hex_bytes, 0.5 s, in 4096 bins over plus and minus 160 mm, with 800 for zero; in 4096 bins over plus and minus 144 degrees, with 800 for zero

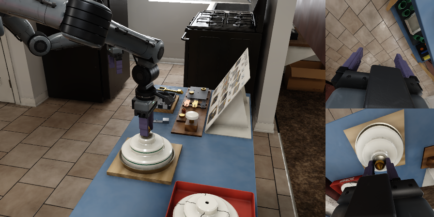R -51 551 925, 0 100 0, 30 0 95, 36. L -244 555 1555, 0 100 0, 49 0 -87, 94. Base. Camera 684, 0 45 89, 100 -1 0

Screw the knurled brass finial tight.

8018038018017FF47B9E3800800800800800800000800800800
